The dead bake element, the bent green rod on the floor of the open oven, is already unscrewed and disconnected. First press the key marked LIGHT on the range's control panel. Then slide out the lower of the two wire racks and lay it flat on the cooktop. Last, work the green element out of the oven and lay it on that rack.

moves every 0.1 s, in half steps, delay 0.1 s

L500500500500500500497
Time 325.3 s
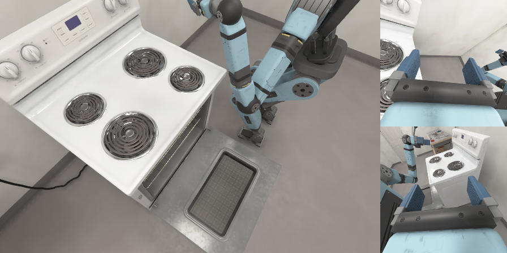C561 R590585559428513431431504572094e650670625 L516592444457520588579460547094e573674384

L493502498499498498500
L482506494497494500490
L467514489494490500500
L449522483490484498488
L427528476487478498500
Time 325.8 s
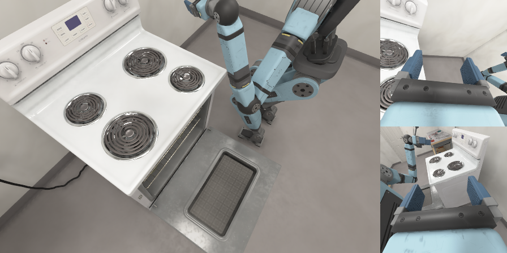C561 R590585559428513431431504572094e650670625 L510594442452523585575461553074e573673383

L410534469485472497487
L399540465482468497500
L394542461482466497487
L390542460482464497500
L390542460479464497487
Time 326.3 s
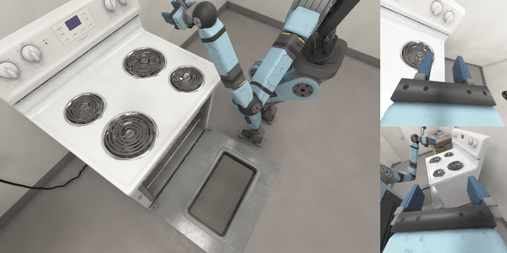C561 R590585559428513431431504572094e650670625 L483604433432536564556469577046e572667377

L393540460479464497500
L394540459482464497487
L394540459482464497500
L393540460479464497489e457458499
L392538463482466497500
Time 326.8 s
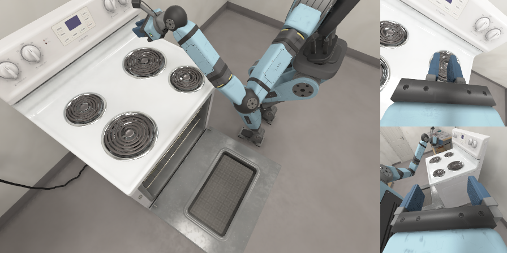C561 R590585559428513431431504572094e650670625 L453616421418548530526484595010e564655373

L393538467485470497492
L393538473486474499500
L391536480487478500500e438480550
L392534490492482499500
L395532497494488500500
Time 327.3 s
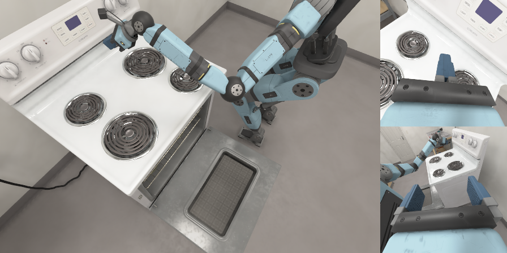C561 R590585559428513431431504572094e650670625 L423627414415553502501498600000e549646380

L408526502496494501500
L424520507498496501500
L446514507
L464510507
L480504504
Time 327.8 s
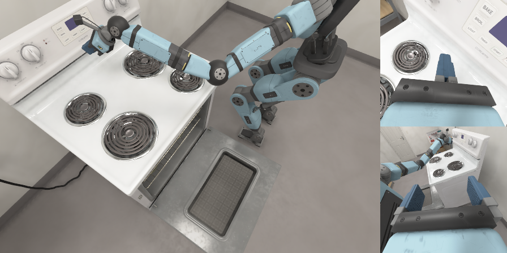C561 R590585559428513431431504572094e650670625 L402633414415553497496500600000e535642397

hold
hold
hold
L498502501
L491502505
L482504513e488486513
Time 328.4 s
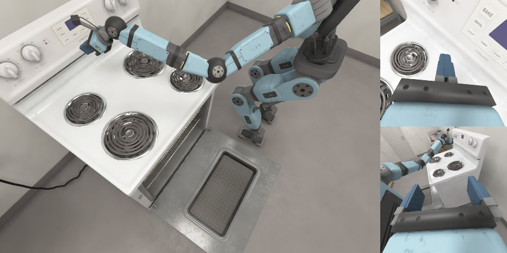C561 R590585559428513431431504572094e650670625 L400634415415553497496500600000e533641400

L467506523e477474525
L454508529e467464538
L446512535e462454548
L443512535e461446556
L454508529e467450551
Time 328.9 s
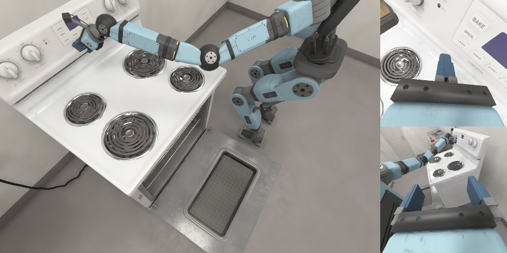C561 R590585559428513431431504572094e651670625 L388636422415553497496500600000e526633408

L467504520e477460541
L478502514e485472531
L485502510
L489502509
L491502508
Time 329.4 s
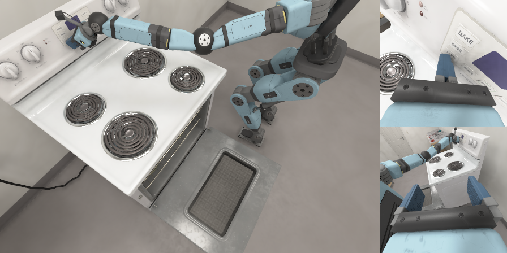C561 R590585559428513431431504572094e650670625 L381638427415553497496500600000e519623420

L491500508
L492500506
L498498501e502496487
L506498495e508502472
L515496490
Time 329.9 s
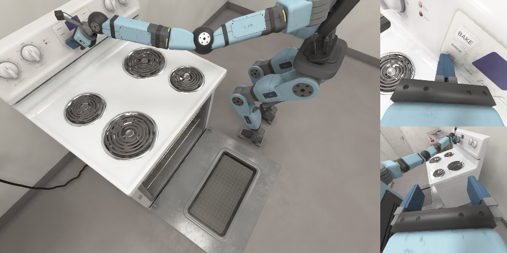C561 R590585559428513431431504572094e650670625 L381638427415553497496500600000e519622420

L518496490
L511498491
hold
hold
hold
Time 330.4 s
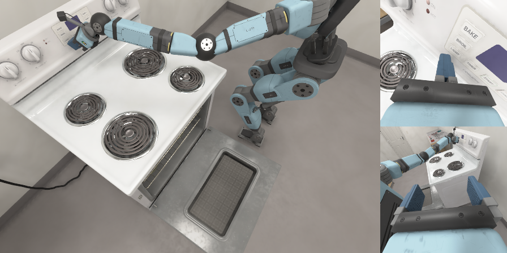C561 R590585559428513431431504572094e650670625 L383637425415553497496500600000e521624413

L512494492500502500500
L525492484500504500500
L539496469498510501500
L549502459497516503500
L551512454493526504500
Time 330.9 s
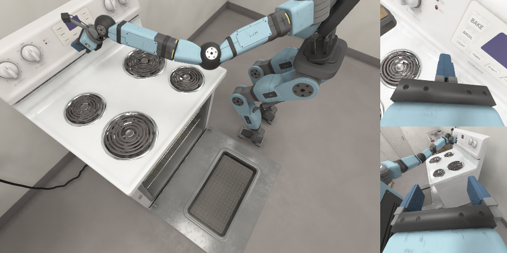C561 R590585559428513431431504572094e650670625 L390636420415552501501501600000e526627404

L548522454491536505500
L548526451491540508500
L552524450491538511500
L559522450492536512500
L561518451495534512500
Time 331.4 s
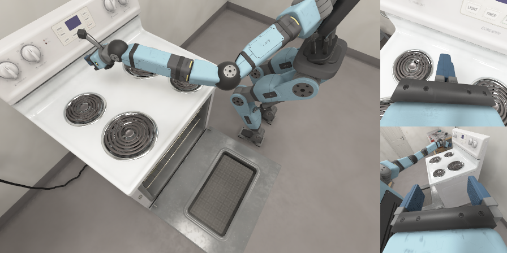C561 R590585559429513431431504572094e650670625 L405642407415547524533511594000e540627379

L553518458503524513500
L543518464512514511500
L538520468513510510500
L535518467518506511500
L534516466522500510500
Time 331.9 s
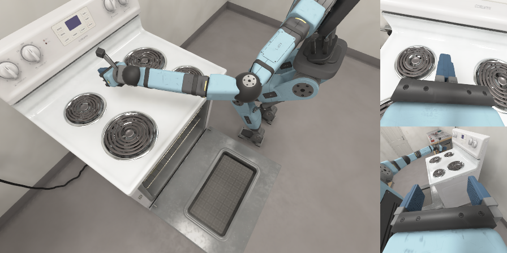C561 R590585559429513431431504572094e650670625 L418647396416535542547509588000e555624364

L533516462526494509500
L531514456529486509500
L530512451531480508500
L530508446531476508500
L533508440531470505500
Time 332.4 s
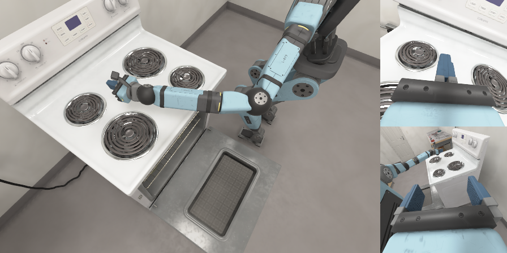C561 R590585559429513431431504572094e650670625 L427650384409516538537489592000e568638360

L541508431533464501500
L547506426533462501510
L548506433528466499507
L547506444525470495500e543446461
L548506449522470492504e540438464
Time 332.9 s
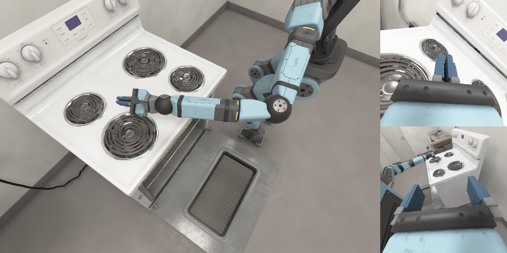C561 R590585559428513431431504572094e650670625 L439652365401508510506462592004e583638352

L557510449522470489500e542444467
L565510453522470486506e549454471
L577512455526468481500e562462474
L593514455530468477503e573472478
L607518462533470474500e588490483
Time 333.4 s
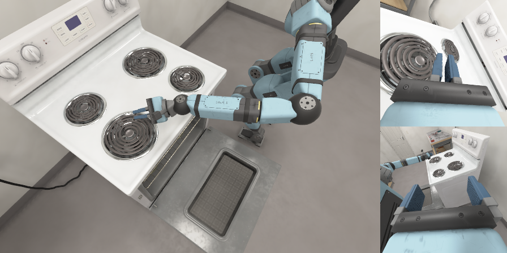C561 R590585559428513431431504572094e650670625 L458655351404523484473443578013e597624343

L614522471535472473503e599514492
L615530478536476472500e600540504
L614536482539478475504e601562517
L606550486543478479500e591586533
L595564488547478484503e580602548
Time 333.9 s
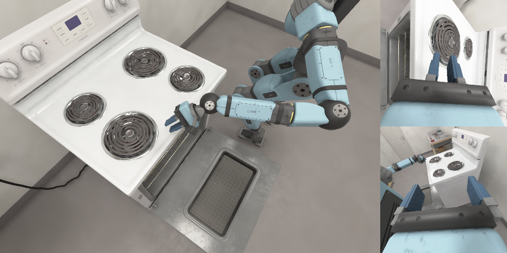C561 R590585559428513431431504572094e650670625 L490662344419553475442432544020e624630342

L576578488546478490500e564618563
L562592489547478494503e547630581
L548606491548478498500e532610578
L536614493547478500503e523576562
L527618498544478499500e514556551
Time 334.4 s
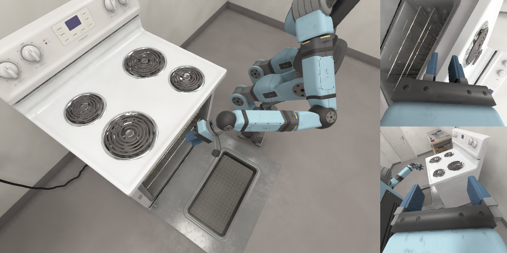C561 R590585559428513431431504572094e650670625 L509687340427567486433426497029e641661360

L521620503541478502504e506552547
L516620510538480502500e500550547
L514620517537480500500e493548548
L512620521536482499500e488544547
L512620527534484497500e483542545
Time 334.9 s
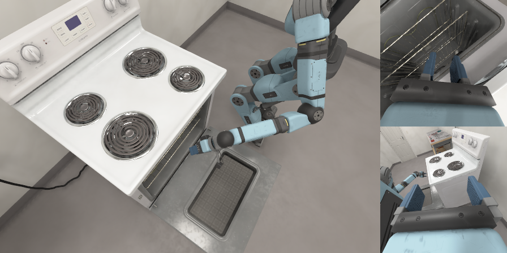C561 R590585559428513431431504572094e650670625 L514720343428569498438435457033e642676374

L512618532533484496500e481540545
L511616535533484496500e478538545
L512614539530486495500e475536545
L513612544529486494500e474534546
L514598541527488495500e471530540
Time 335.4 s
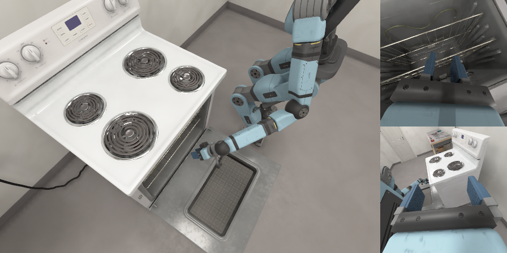C561 R590585559428513431431504572094e650670625 L517754353430571510444455430033e636687387

L511582535525492495500e473522533
L509560526516494494500e475516524
L504540517510496497500
L503522510506498498500
hold
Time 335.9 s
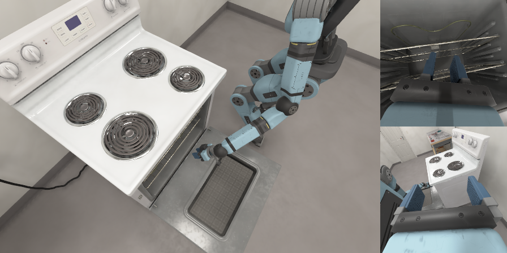C561 R590585559428513431431504572094e650670625 L519771361432571518448470420033e629693396

hold
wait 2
R500502500 L499502498
R500514500e500514500 L500514500e499514498
R500528500e498530501 L500530500e502530499
R500538500e497538500 L500538500e502540499
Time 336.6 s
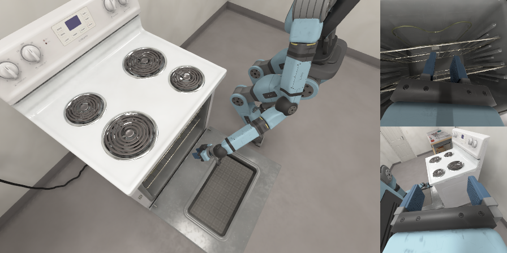C561 R590587559428513431431504572094e651671625 L519773361432571518448471420033e628694396

R500536500e497536500 L500536500e502538499
R500526500e498528501 L500526500e502528499
R500512500 L500512500e500512500
hold
L500500500
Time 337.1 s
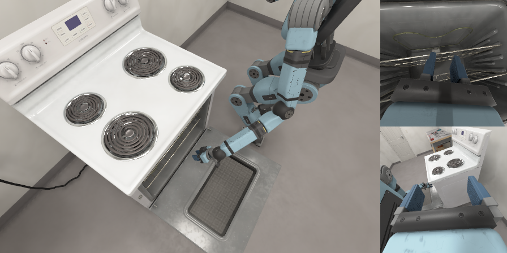C561 R590595559428513431431504572094e650679625 L519781361432571518448471420033e628702395

hold
R500500500
L498500501
L491500505
L478500511
L462500520
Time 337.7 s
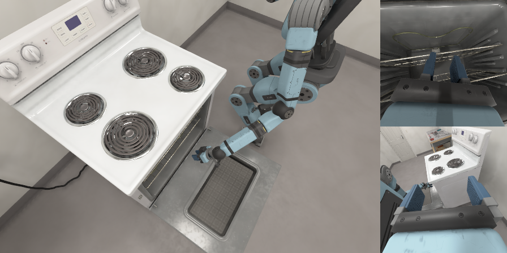C561 R590595559428513431431504572094e651679625 L518781361432571518448471420033e628702396

L446500530500500500497
L432500537
L421500543
L415500546
L417502544500500500497
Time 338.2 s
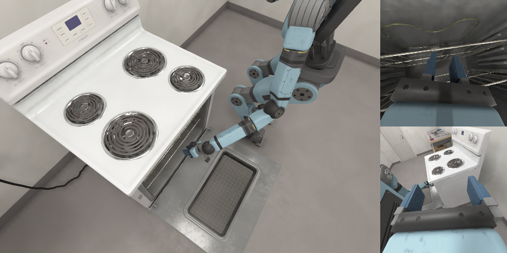C561 R590595559428513431431504572094e651679625 L502781370432571518448471420030e615703398

L425504538
L439508530
L456516519
L468524512
L474530506
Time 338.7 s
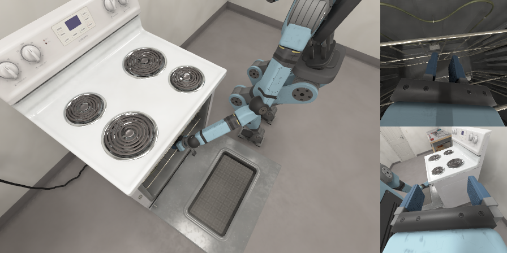C561 R590595559428513431431504572094e651679625 L484783379432571518448471420027e597703403

L479532500
L486530496
L492522499
L496512498
hold
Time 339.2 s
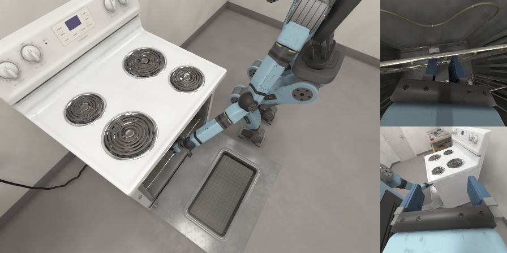C561 R590595559428513431431504572094e651679625 L478791380432571518448471420027e583700406

hold
L500500500500500500473
hold
hold
L500498500
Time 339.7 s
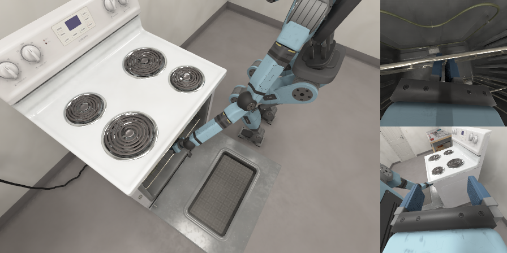C561 R590595559428513431431504572094e651679625 L478792380432571518448471420004e582700406

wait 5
L500496500
hold
hold
L509496492
L521496485
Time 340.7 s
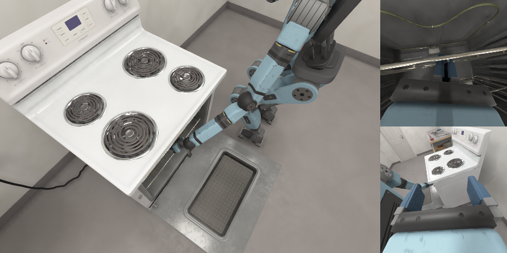C561 R590595559428513431431504572094e651679625 L478792380432571518448471420004e583700406

L540498474
L556498463
L572498452
L581498447
L588498443
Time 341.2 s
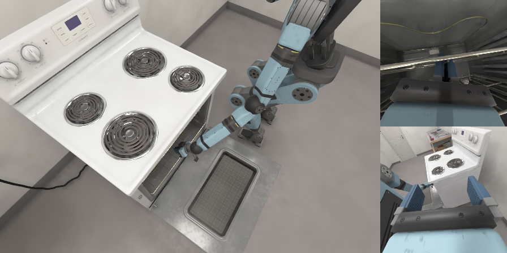C561 R590595559428513431431504572094e651679625 L491792371432571519448471420004e595702402

L587498442
L586502443
L584504444500498500500
L574506451501498502500
L563510460503500503500
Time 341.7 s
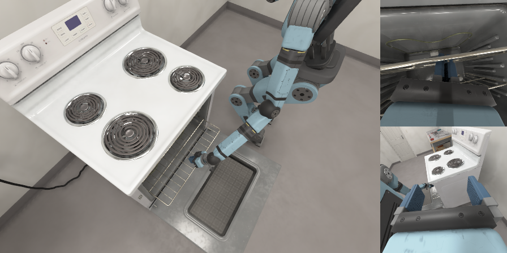C561 R590595559428513431431504572094e651679625 L515792356431570519448471420004e613702396

L542510472503500503500
L527508482
L513504491500498500500
hold
hold
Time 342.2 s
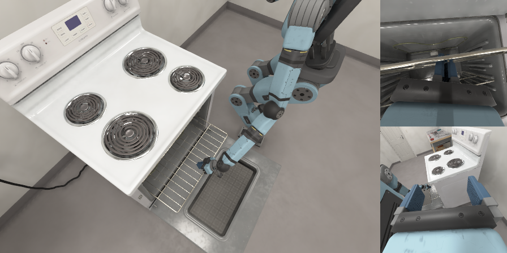C561 R590595559428513431431504572094e651679625 L525794349429568521449471419004e615702395

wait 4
L499500498
hold
hold
L500500500
L500500500499500498522
hold
hold
hold
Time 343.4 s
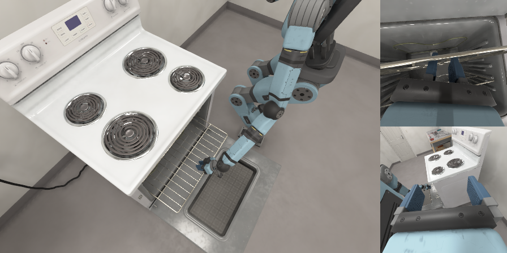C561 R590595559428513431431504572094e651679625 L525794349429568520449471419026e615702395

hold
L501492502
L502478506
L502464514
L497454521499498498500
L484460527493496495500
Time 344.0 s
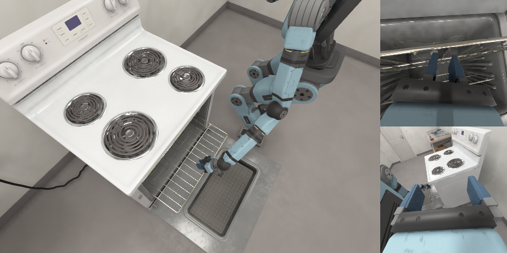C561 R590595559428513431431504572094e651679625 L525789350430568520449471419026e622702395

L465472533488496492500
L446488541484492487500
L432498547479490484500e474508509
L426500552479490484500e456518529
L426500549479490484500e445522544
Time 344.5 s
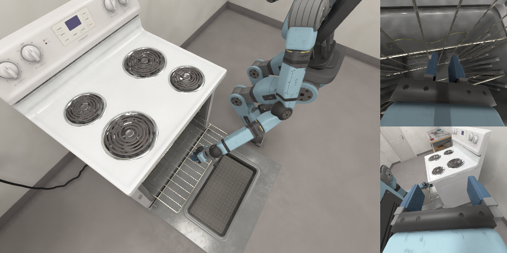C561 R590595559428513431431504572094e651679625 L514783361436577506450465420026e625702395

L436502542480490486500e442520549
L446508532482492489500e445516547
L460518518491496492500e449508533
L471526506496498495500e453502516
L477530498
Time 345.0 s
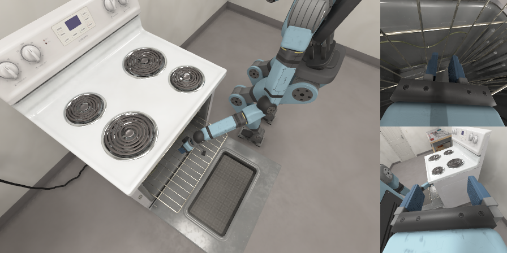C561 R590595559428513431431504572094e650679625 L497785371446583489452459423026e609707406

L482532494
L485526492
L489520496
L495512497
hold
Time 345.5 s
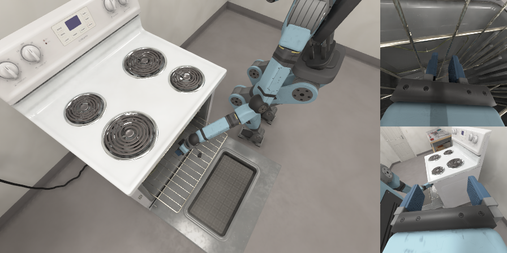C561 R590595559428513431431504572094e650679625 L493793370446584488452458423026e599705406

hold
L500500500500500500474
L500500500
hold
hold
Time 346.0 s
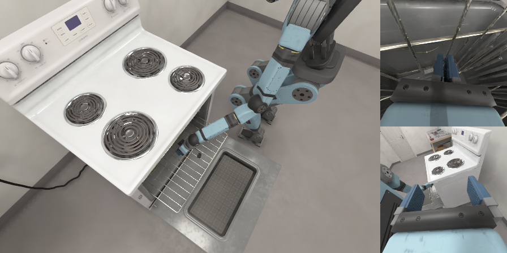C561 R590595559428513431431504572094e650679625 L492793370446584488452458423004e598705406

hold
hold
L509496495499500498500
L521494488497500497500
L536490475496500495500
L550488466495500494500
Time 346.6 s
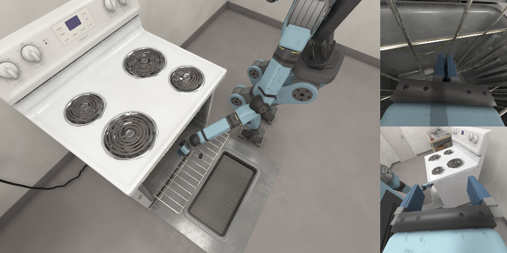C561 R590595559428513431431504572094e650679625 L495793368448584487451459423004e600705406

L560486460
L569490455
L579488448e566492473
L586490443e567490474
L587492442
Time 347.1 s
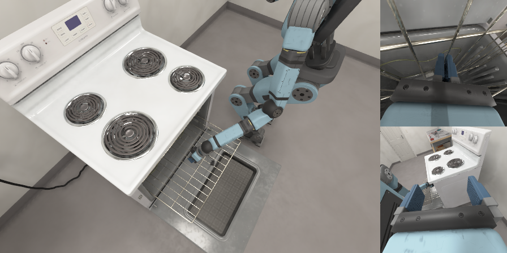C561 R590595559428513431431504572094e650679625 L515791355449585487450458424004e616704399

L588494443
L588494443
L589494441
L587490442e553478473
L587486445
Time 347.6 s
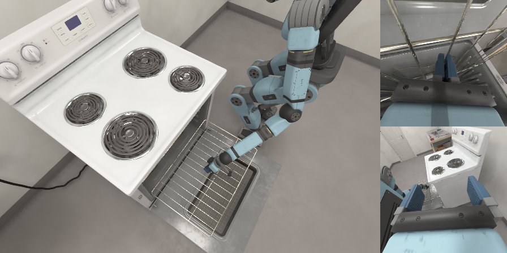C561 R590595559428513431431504572094e651679625 L539791339449585487451458424004e634697389

L579474454
L568460463
L548438480
L531418497
L519404507e562472499
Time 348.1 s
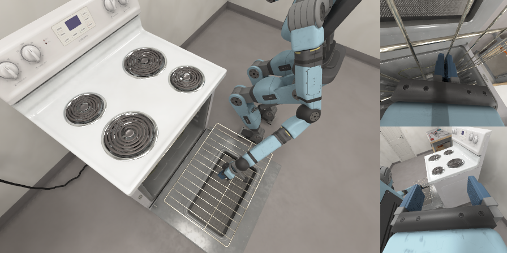C561 R590595559428513431431504572094e650679625 L557780330450585486451458424004e650689383

L512396514
L509392516
L509392516
L509394516e547468497
L509394516
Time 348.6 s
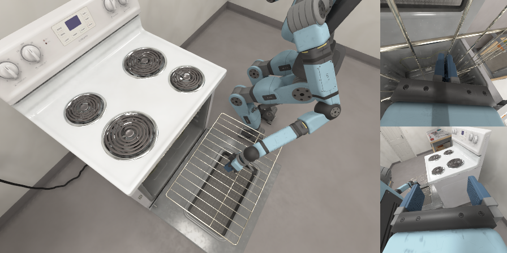C561 R590595559428513431431504572094e651679625 L561752333450585485451458424004e667680383

L510394518e538468499
L509394516e530490517
L509408513e521498519
L506424510e514502517
L505446509e506510519
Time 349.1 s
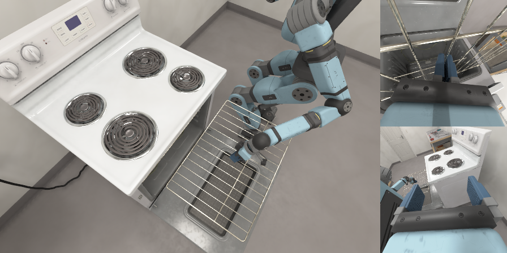C561 R590595559428513431431504572094e650679625 L563725337450585486450458424004e677675385

L502464506e500512516
hold
L501492502
hold
hold
hold
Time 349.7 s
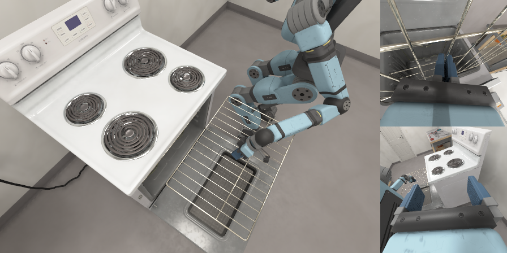C561 R590595559428513431431504572094e651679625 L564720338450585486451458424004e677677388

hold
R501496502 L501490502
R501486502e500486500 L501480502497500500500e502486499
R501474502e502472499 L501466502e502470499
R501462502e500462500 L503454500e502460499
R501452502e491452502 L503446500e502456496
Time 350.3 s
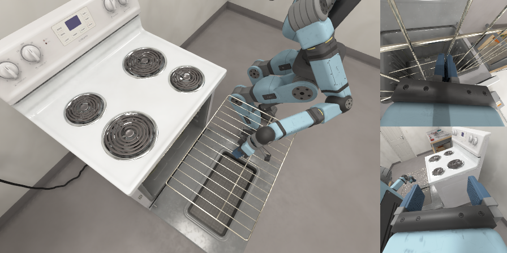C561 R590590559428513431431504572094e650676625 L564715338450585485450458424004e678673388

R501450502e491452502 L501446502500500500500e502456496
R501458502e498458501 L500452500e502458499
R501462502e503462500 L500456500e500460500
R501460502e500460500 L501454502e500458500
R500460503e500460500 L501456502e503458500
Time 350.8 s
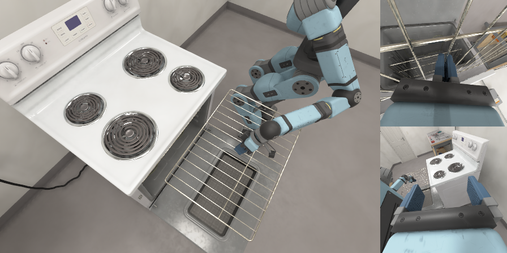C561 R590578559428513431431504572094e649663625 L563702338450585485450458424004e678662387

R500460503e500460500 L503456500e503458500
R501462502e502462499 L503456500e501460502
R501462502e502462499 L501454502e500458500
R501464502e504462499 L501456502e500460500
R501470502e510470497 L501466502e500462503
